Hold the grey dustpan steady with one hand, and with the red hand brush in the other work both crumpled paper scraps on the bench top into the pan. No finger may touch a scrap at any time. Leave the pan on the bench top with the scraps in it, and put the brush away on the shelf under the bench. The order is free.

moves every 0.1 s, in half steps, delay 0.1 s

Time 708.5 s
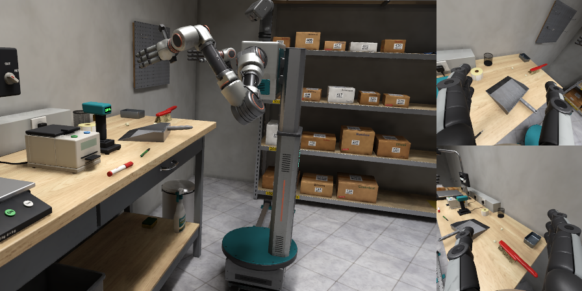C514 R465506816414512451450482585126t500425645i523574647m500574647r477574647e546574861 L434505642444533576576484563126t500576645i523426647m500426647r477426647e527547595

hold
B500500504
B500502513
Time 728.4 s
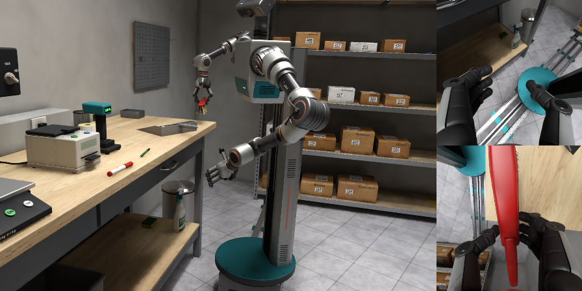C514 R482569804499600499401500512030t500476645i523523646m500523646r477523647e545477847 L498633635469567567590500543060t500540645i523462647m500462647r477462646e564544546

B521556427
B518554428
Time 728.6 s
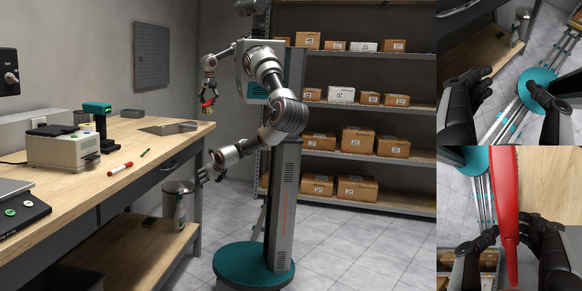C514 R491569799499600499403500523030t500476645i523523646m500523646r477523647e559477834 L488633629476567570595500532060t500540645i523462647m500462647r477462646e544544533

B513551433
B509546440
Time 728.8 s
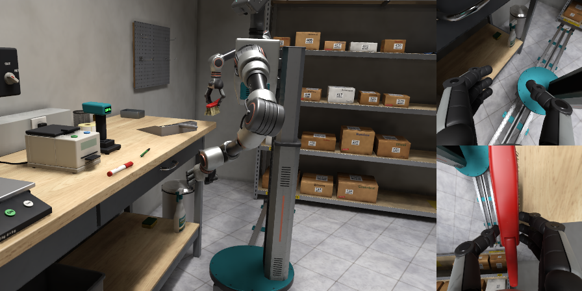C514 R501569793499600499406500534030t500476645i523523646m500523646r477523647e572477821 L479633624484567573598499522060t500540645i523462647m500462647r477462646e525544523

B506539449
B503531459
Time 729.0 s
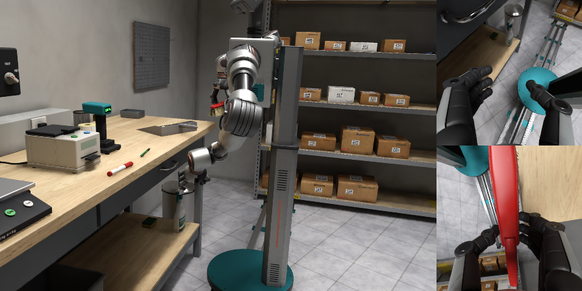C514 R509569788499600499409500541030t500476645i523523646m500523646r477523647e582477810 L473633621490567574599500514060t500540645i523462647m500462647r477462646e510544517

B501522471
B500512485
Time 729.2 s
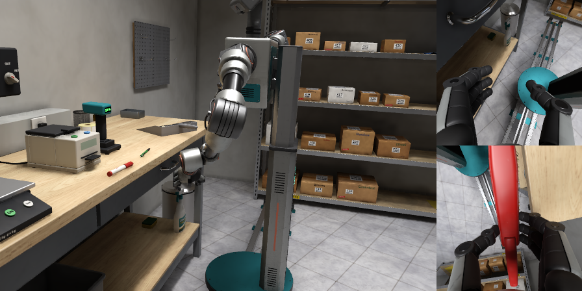C514 R513569784499600500411500546030t500476645i523523646m500523646r477523647e587477803 L470633619494567574600500509060t500540645i523462647m500462647r477462646e502544513

hold
hold
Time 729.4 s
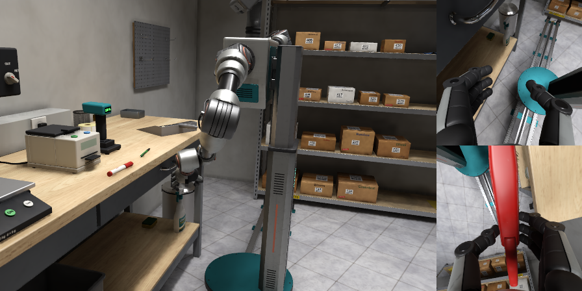C514 R514569783499600500411500546030t500476645i523523646m500523646r477523647e588477801 L469633619494567574600500508060t500540645i523462647m500462647r477462646e500544513

hold
hold
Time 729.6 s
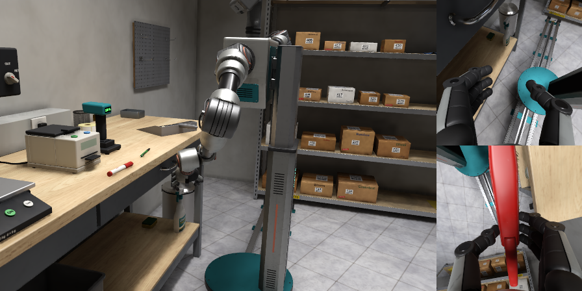C514 R514570784499600499411500546030t500476645i523523646m500523646r477523647e588477802 L469633620494567574600500508060t500540645i523462647m500462647r477462646e501544513

hold
R506522489
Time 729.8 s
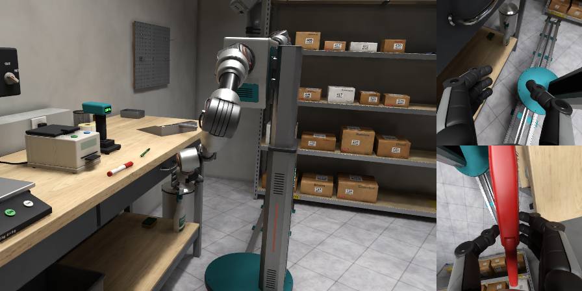C514 R514569784499600499411500546030t500476645i523523646m500523646r477523647e588477802 L469633620494567574600500508060t500540645i523462647m500462647r477462646e501544513

R511550484500502500500
R516574479500504500500
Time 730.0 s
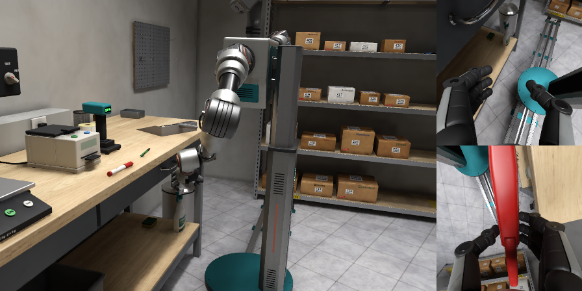C514 R515575782499600499412500547030t500476645i523523646m500523646r477523646e586478803 L469633619494567574600500508060t500540645i523462647m500462647r477462646e501544513

R520588474500506500500
R521592468
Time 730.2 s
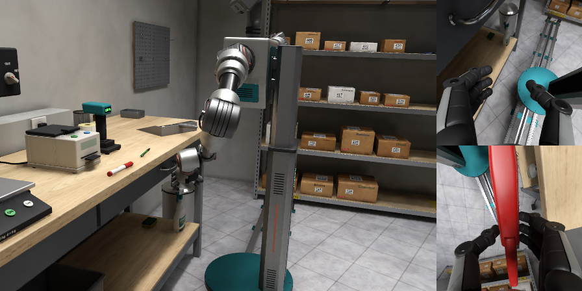C514 R518585779500600499413500549030t500476645i523523646m500523646r477523646e583482806 L469633620494567574600500508060t500540645i523462647m500462647r477462646e500544513

R518592462500504500500
R512590455500504500500
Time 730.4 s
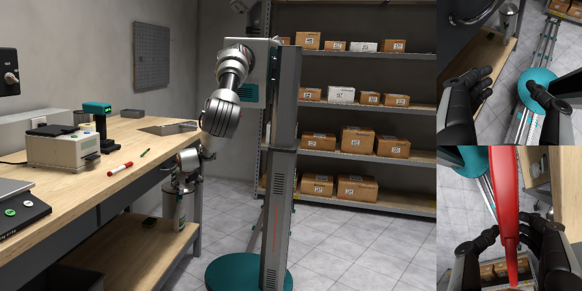C514 R520596775500600500413500550030t500476645i523523646m500523646r477523646e578488809 L469633620494567574600500508060t500540645i523462647m500462647r477462646e500544513

R508588452500504500500
R503584447498504500500
